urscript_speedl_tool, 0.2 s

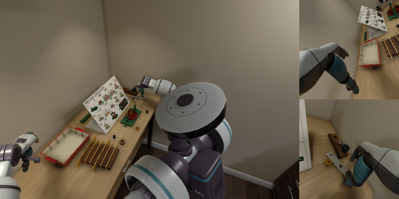R -30 954 1267, 4 100 5, -25 -4 97, 24, tips 24 27 133, 25 89 135, 8 54 93. L -541 730 447, -28 95 9, 18 15 -97, 119, tips 21 14 152, 30 -130 154, 6 -130 154. Base. Camera 1011, 4 63 78, 100 -6 0

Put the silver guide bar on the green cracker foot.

speedl(in_tool([0.038, 0.014, 0.010, 0.04, 0.07, 0.66]), a=5) # right
rq_move(207) # right
set_thumb([-0.001, 0.003, -0.004]) # right
set_index([0.000, -0.006, 0.000]) # right
set_middle([0.006, 0.000, -0.002]) # right
speedl(in_tool([0.000, 0.000, 0.000, 0.00, 0.00, 0.00]), a=5) # left
rq_move(0) # left
set_thumb([0.000, 0.000, 0.000]) # left
set_index([0.000, 0.000, 0.000]) # left
set_middle([0.000, 0.000, 0.000]) # left
set_base([0.000, 0.000, 0.00])
